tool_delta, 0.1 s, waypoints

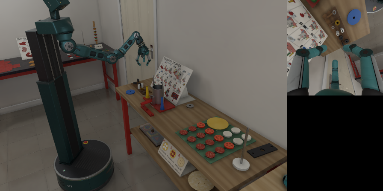R -32 650 1843, -2 97 22, -82 -15 56, 51, tips 0 -34 152, 30 17 152, -29 17 152. Base. Camera 906, -2 46 89, 100 5 0

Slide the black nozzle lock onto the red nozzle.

R503497520500500500501t500500500i500500500m500501500 B500500500
